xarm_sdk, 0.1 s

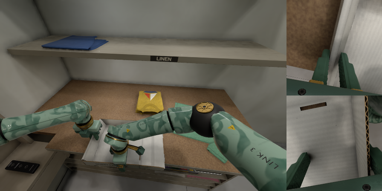R 354 119 13, 3 0 -100, -100 -8 -3, 88. L 425 290 43, 1 -2 -100, 4 -100 2, 17. Base. Head 6 40. Camera 149 7 583, 76 8 -64, 10 -100 0
right.set_servo_cartesian([353.8, 118.6, 13.3, -178.2, -0.2, -85.4])
right.set_gripper_position(678)
left.set_servo_cartesian([424.8, 290.3, 43.0, 179.0, -0.5, 2.0])
left.set_gripper_position(132)
base.move(0.0, 0.0, 0.0)
head.move(5.6, 40.2)

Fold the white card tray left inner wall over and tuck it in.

right.set_servo_cartesian([351.7, 118.5, 7.0, -180.0, -0.4, -85.2])
right.set_gripper_position(672)
left.set_servo_cartesian([424.9, 293.4, 37.1, 178.9, 0.0, 2.0])
left.set_gripper_position(58)
base.move(0.0, -0.1, 0.0)
